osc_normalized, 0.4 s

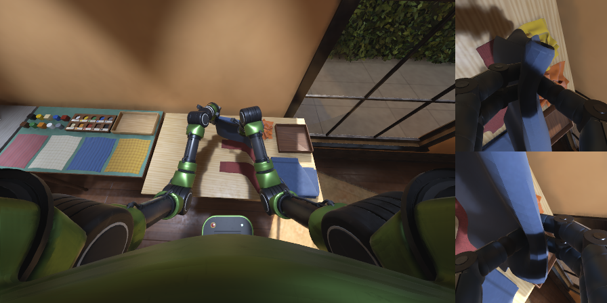R 635 -113 1128, 69 -22 -69, 58 -40 71, 2, tips 0 -8 141, 12 11 145, -12 12 145. L 693 64 1128, 45 -15 -88, 75 -47 46, 2, tips 0 8 142, 12 -11 144, -12 -10 144. Base. Head 0 62. Camera 100 3 1819, 47 0 -88, 0 -100 0

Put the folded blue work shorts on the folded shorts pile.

[0.000, -0.005, 0.000, 0.000, 0.000, 0.000, 1.00, 0.000, 0.000, 0.000, 0.000, 0.000, 0.000, 0.000, 0.000, 0.000, 0.001, -0.003, 0.000, 0.000, 0.000, 0.000, 1.00, 0.000, 0.000, 0.000, 0.000, 0.000, 0.000, 0.000, 0.000, 0.000, -0.165, -0.689, 0.074, 0.000, 0.000]
